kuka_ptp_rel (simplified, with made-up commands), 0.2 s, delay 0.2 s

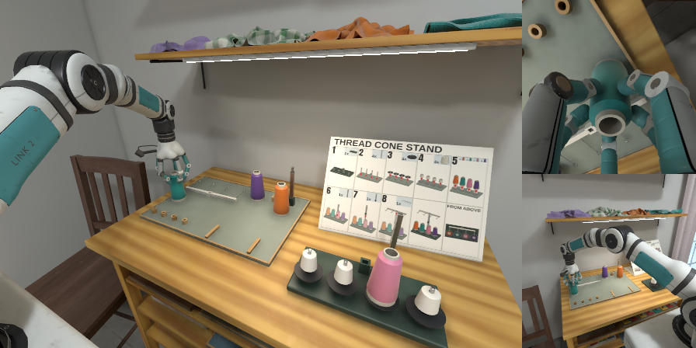R joints -28 57 55 0 68 28, 687 334 101, 0 0 -100, 100 0 0, 42, tips 0 -27 148, 27 -9 147, 17 25 147, -17 24 147, -27 -9 147. Torso joints 643. Base. Camera 106 -348 490, 80 42 -42, 45 -89 -3

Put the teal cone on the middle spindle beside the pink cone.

PTP_REL {A1 0.05, A2 -0.38, A3 -0.25, A4 0.00, A5 0.62, A6 -0.05}
GRIP(24.4)
